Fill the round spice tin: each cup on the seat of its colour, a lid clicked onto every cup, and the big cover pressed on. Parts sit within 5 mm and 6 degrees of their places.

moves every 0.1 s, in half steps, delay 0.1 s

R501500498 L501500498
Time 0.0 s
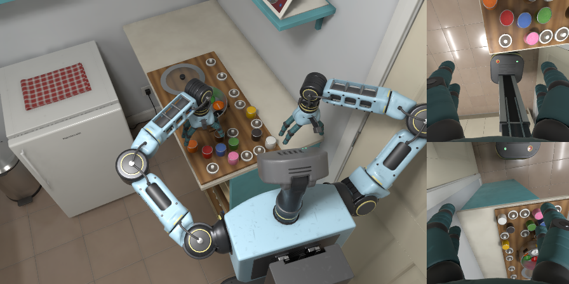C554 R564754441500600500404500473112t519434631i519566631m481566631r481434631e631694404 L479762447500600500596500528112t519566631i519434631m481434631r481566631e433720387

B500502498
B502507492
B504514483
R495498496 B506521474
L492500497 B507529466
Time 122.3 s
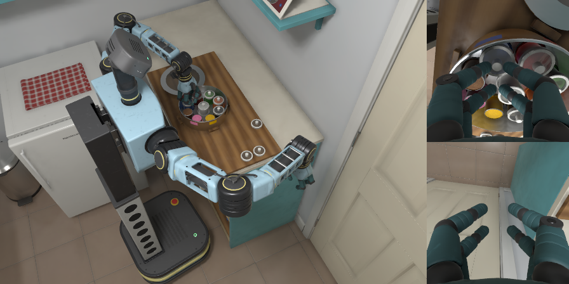C554 R565796419509599506447500585026t519479631i519521631m481521631r481479631e504723366 L460811534508599493565500576016t518515630i519484630m481490629r481510629e392744580

L467414586t500502501m500494501r500506501
L455434620i500500501m500494501r500506501
L446458638t500502501
L442480649
L441492651
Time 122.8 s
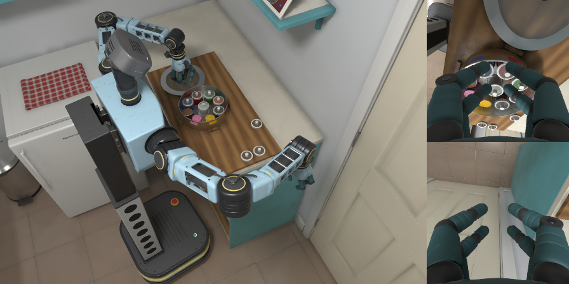C554 R565796419509599506447500585026t519479631i519521631m481521631r481479631e504723366 L453795553509599492565500576020t518518631i519482631m481483631r481517631e374741577

L441498653
L443500652
L444502650504500501500r500501500
L444504644i500499500
L453504619
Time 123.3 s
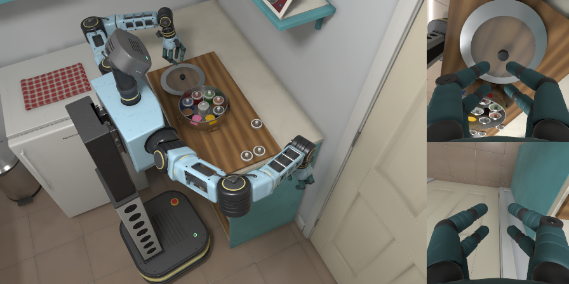C554 R565795419509599506447500585026t519479631i519521631m481521631r481479631e504723366 L441794586509599492565500576020t518518631i519482631m481482631r481518631e362743572

L463506591
L477504551
L489502524
hold
hold
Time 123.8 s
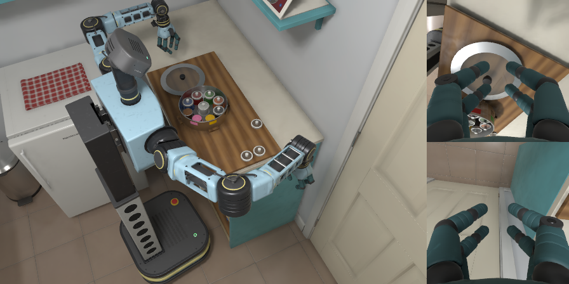C554 R565795419510599506447500585026t519479631i519521631m481521631r481479631e504723366 L434796605509599492565500576021t518518631i519481631m481482631r481518631e362743572

hold
hold
hold
L499500497
L499500496
hold
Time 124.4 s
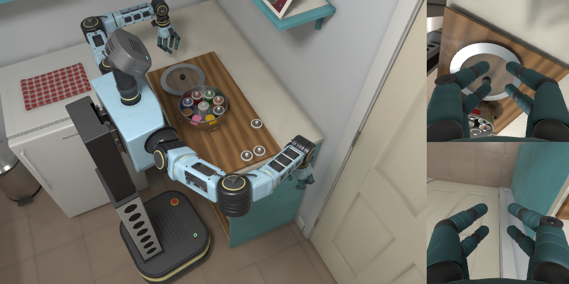C554 R565795419510599506447500585026t519479631i519521631m481521631r481479631e504723366 L434796605509599493565500576021t518518631i519481631m481482631r481518631e362743572

L499498497
hold
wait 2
R498498493502502501500
R498498487502506501500
R497498480504510501500
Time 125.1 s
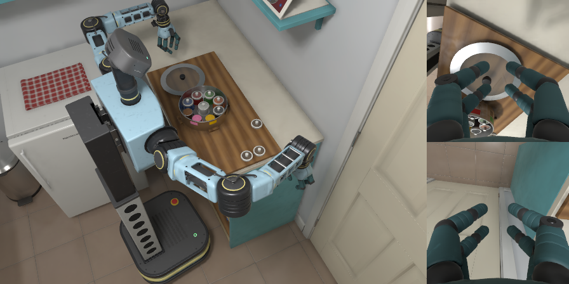C554 R565795418509599506447500585026t519479631i519521631m481521631r481479631e504723366 L434796605509599493565500576021t518518631i519481631m481482631r481518631e362743572

R493500472506514502500e487512483
R492502469509516503500e481518476
R487504470511518506500
R483508477514520509500
R481514487516518510500e484546475
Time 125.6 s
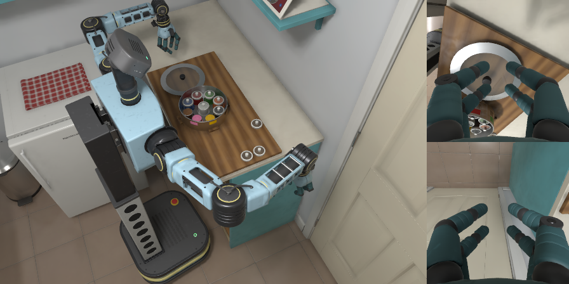C554 R563796413508599512458493590026t519479631i519521631m481521631r481479631e500728361 L434796605509599493565500576021t518518631i519481631m481482631r481518631e362743572

R478520503519516513500e487558478
R472524524521512514500e495568485
R468522548520508516500
R467518573520502516500e516574510 Le500500500
R466512594520494516500e527574525
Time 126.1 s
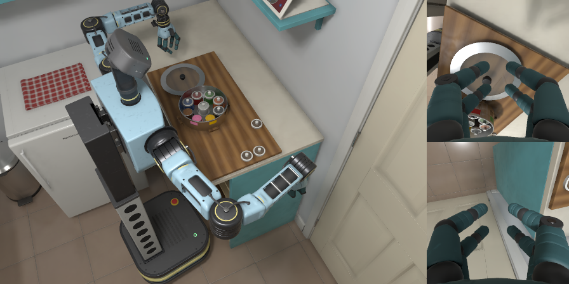C554 R558800418499597526469475592026t519479631i519521631m481521631r481479631e498740356 L434795605509599493565500576021t518518631i519481631m481482631r481518631e362743572

R466500613519486513500e539564540
R464488625516480510500e546554550
R461474633509476505500e554532562
R459464632504472501500e559516572
R457452625499470496500e560496577
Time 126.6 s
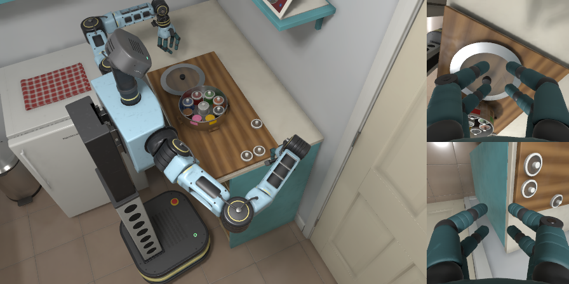C554 R550799444487593535460463584026t519479631i519521631m481521631r481479631e506754365 L434795605509599493565500576021t518518631i519481631m481482631r481518631e362743572

R458446612495470492500e556482580
R460442598488470485500e551466578
R464442583485472482500e544454578
R470444566483476477500e535446568
R475448551483480477500e525440560 Le500500500
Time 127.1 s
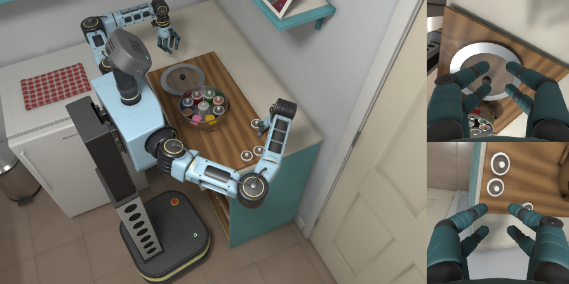C554 R541788467488596524439474575026t519479631i519521631m481521631r481479631e518749383 L434796605509599493565500576021t518518631i519481631m481482631r481518631e362743572

R483452536483484477500e518442551
R487458525484488479500e512444545
R491464518486492480500e506448536
R494472511489494483500e503462527
R498478506491498488500e501472520
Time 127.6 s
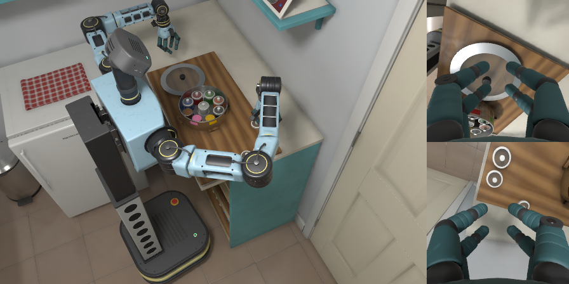C554 R538778475503599511429495570026t519479631i519521631m481521631r481479631e522736394 L434796605509599493565500576021t518518631i519481631m481482631r481518631e362743572

R497488501494498494500
hold
R499498497
hold
hold
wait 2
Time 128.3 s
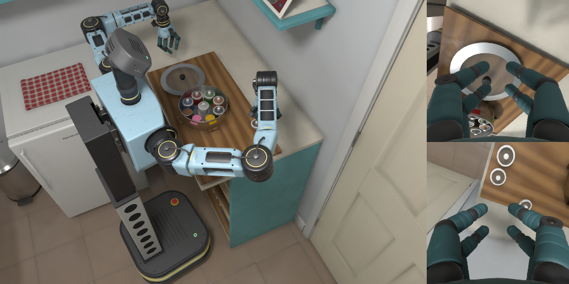C554 R538776476507599507428500569026t519479631i519521631m481521631r481479631e522733396 L434796605509599493565500576021t518518631i519481631m481482631r481518631e362743572

hold
R499500496
hold
R499500496
R499500496
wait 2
R499526497
R499556497
R499592497503500499500
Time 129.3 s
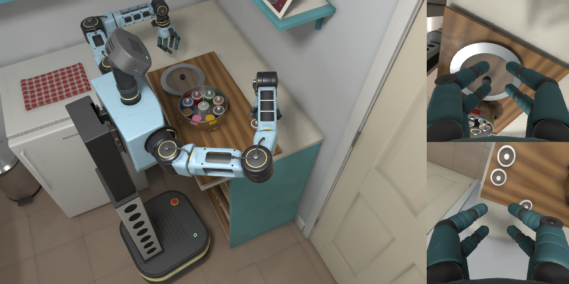C554 R538777475507599507428500569026t519479631i519521631m481521631r481479631e522733396 L434796605509599493565500576021t518518631i519481631m481482631r481518631e362743572

R501612498
R499624496
R499620496
R497600497e501532503
R497574497e502518507
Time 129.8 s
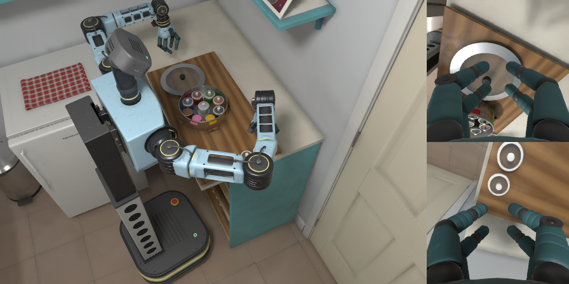C554 R539801475508599508428500569026t519479631i519521631m481521631r481479631e523742395 L434796605509599493565500576021t518518631i519481631m481482631r481518631e362743572

R499542497e501510504
R499518497
hold
hold
hold
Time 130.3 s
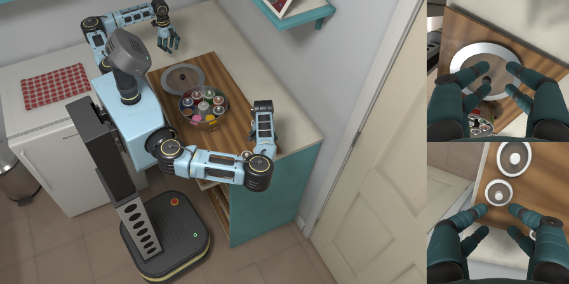C554 R538811475508599508428500569026t519479631i519521631m481521631r481479631e523745396 L434796605509599493565500576021t518518631i519481631m481482631r481518631e362743572

R500518500
R499538502500502500500
R497550501
R498546499
R499536497
